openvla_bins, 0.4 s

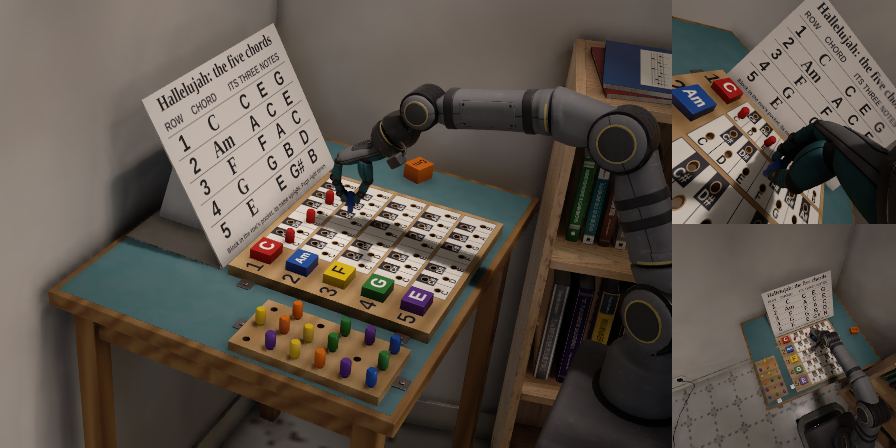R 25 -48 1671, -7 85 52, -90 -28 33, 8, tips 13 29 104, 20 48 105, 5 51 105. Base. Camera 918, 7 -85 -52

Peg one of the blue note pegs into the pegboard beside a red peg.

152 113 179 126 144 138 0 128 128 128 128 128 128 128 128 128 128 128 128
